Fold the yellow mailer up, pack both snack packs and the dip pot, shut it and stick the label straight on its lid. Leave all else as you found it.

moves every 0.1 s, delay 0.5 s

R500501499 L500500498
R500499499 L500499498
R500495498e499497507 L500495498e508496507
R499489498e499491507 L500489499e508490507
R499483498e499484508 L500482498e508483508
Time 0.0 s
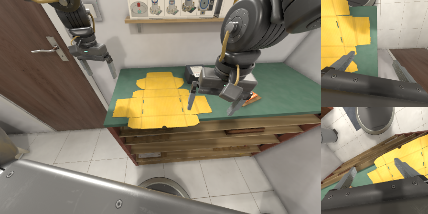C550 R538568301500600500402500520110e582469256 L434572356500600500402500520110e395494304

R500477498e499481507 L500477498e508480507
R500472499e499478505 L500472498e509477506
R500473499e499479505 L500473498e509477506
R500476498e499480506 L501475498e509478507
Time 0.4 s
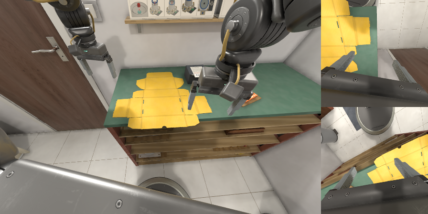C550 R538568301500600500402500520110e582469255 L434571356500600500402500520110e395494304

R500478498e499481507 L500479498e509479507
R499479499e498481508 L500480499e508480508
R499479499e498481508 L500479498e508480508
R499480498e498481509 L500479498e508480508
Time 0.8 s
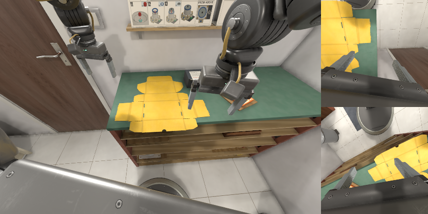C550 R538566301500600500402500520110e582469255 L434570356500600500402500520110e395494304

R500478498e499480508 L500478498e508479508
R500477498e499480508 L500477498e508479508
R500477499e498480507 L500477498e509479508
R500479499e498481508 L500479498e509480508
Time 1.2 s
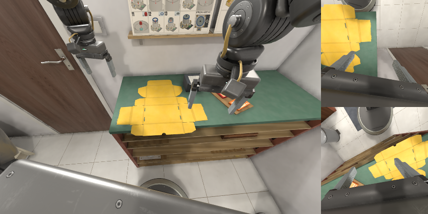C550 R538566301500600500402500520110e582469254 L434570356500600500402500520110e395494303

R500480498e498481509 L500480498e509480508
R499479498e499480509 L500479498e509479508
R499478498e498480508 L500478498e509478508
R500477498e498480508 L500477498e509479508
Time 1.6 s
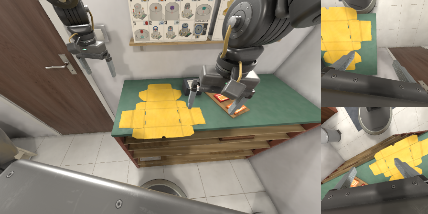C550 R538566301500600500402500520110e582469254 L434570356500600500402500520110e395494303

R500477498e498480508 L500477498e509479508
R500479499e498481509 L500479498e509480509
R499484499e498482512 L500484498e508482510
R499490499e498488512 L500490498e508487510
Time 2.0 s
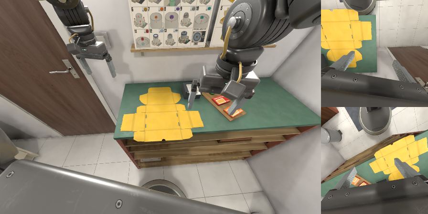C550 R538566301500600500402500520110e582469254 L434570356500600500402500520110e395494303

R500496498 L500496498
R500499498
hold
hold
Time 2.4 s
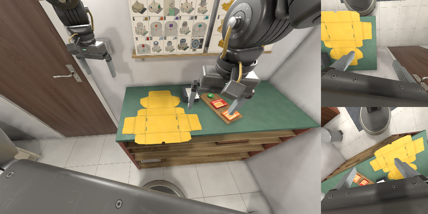C550 R538567301500600500402500520110e582469254 L434570356500600500402500520110e395494303

hold
R501502500500503500496 L502502498500503500496
R507514509501519501500e515518531 L508512499500519499500
R515526520501536502491e526531546 L515524500499536499491
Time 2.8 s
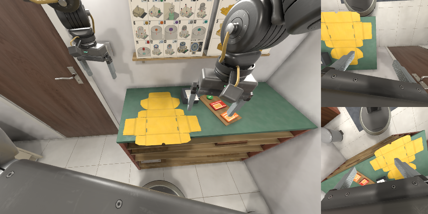C550 R538568301500600500402500520110e582468255 L434572355500600500402500520110e394493303

R520535527501547502500e524535548 L520533502498547498500
R523536529501550502496 L522535503498549498496e517521528
R522536527502550501500 L520534501499550498500e516525529
R520534525502550501495 L518533499499550498495e518527530
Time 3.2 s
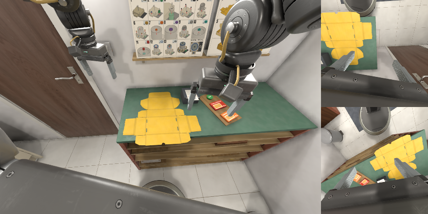C550 R539568301500600500403500523110e582469255 L435572356500600500403500524110e394493304

R519534525503550500500e515539536 L518532498498550499500e523524529
R521534526503550500496 L518532500498549499496e526524528
R523536527503550500500 L520532501498550500500e530520525
R523536527503549500495e509542530 L519532501498550500495e530523525
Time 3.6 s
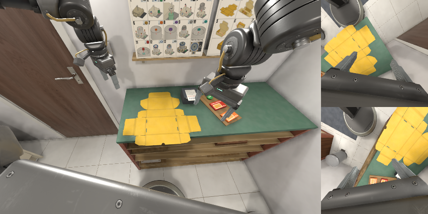C550 R546581311498600502434497575097e590479269 L442584356502600497434503575097e397497308

R521535526503549499500e508544530 L517531500498549500500e532522523
R521534525503550499496 L516531500498550500496e534521521
R521534526503550498500 L517532501498550501500e535522520
R522534525502550498495 L518532502499550502495e536523519
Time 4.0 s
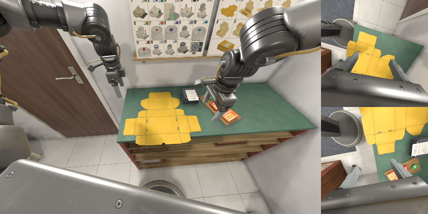C550 R555595322500600505497495600088e597491281 L449597357500600494496506600088e403506318

R522535525501550498500e495546525 L519533502499550502500e535526518
R522535525501549498496e495550524 L519533502500549502496e534525516
R521535525502549497500 L518533502500549502500e531530515
R520532523502547497500 L517531502499547502500e528527512
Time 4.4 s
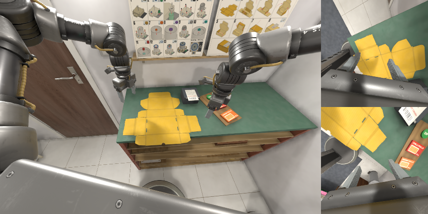C550 R563608333506600507559491580079e601506290 L456609358495600492559509580079e412513325

R512521514501531498500 L511521500499531501500
R505509505 L505509499500514500500
hold
R499499496501500500500
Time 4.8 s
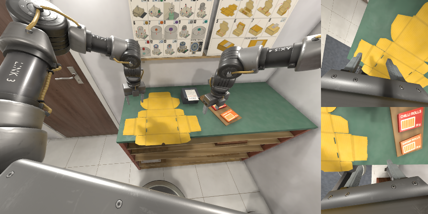C550 R572622343512599501596488525070e600521298 L464622359488599497596512526070e423521331

L499499498
hold
hold
hold
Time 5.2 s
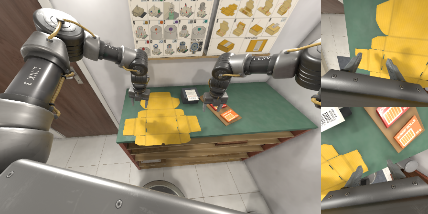C550 R577629349514599497598486489070e598531302 L468629360486599501598514490070e429527333

hold
R499500496 L499500496
hold
hold
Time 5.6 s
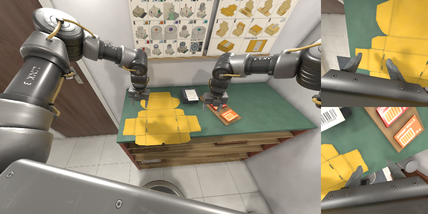C550 R577629349514599498598486489070e598531302 L468629360486599501599514490070e429527334

hold
B501500501
B505500511
L499501498 B513500529
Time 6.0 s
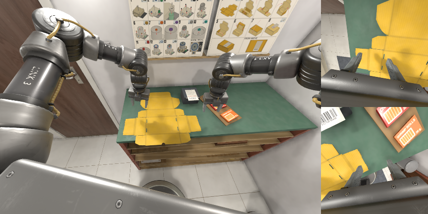C550 R577629349514599498598486489070e598531302 L467629360486599501599514490070e429527334

R498501500 L497502499 B521501545
R496502502 B523501549
B519501540
B511500521
hold
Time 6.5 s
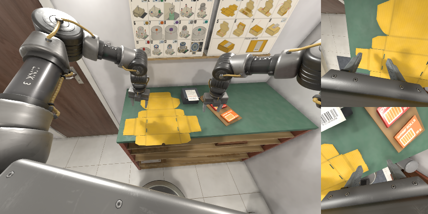C550 R576629349513599498598486489070e598531303 L467629360486599501599514490070e429527334

R505498490 L505495492
hold
hold
hold
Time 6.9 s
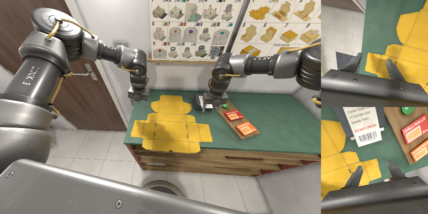C550 R576629348514599498598486490070e599531301 L467630359487599500599513490070e429527332

hold
hold
hold
L501499496
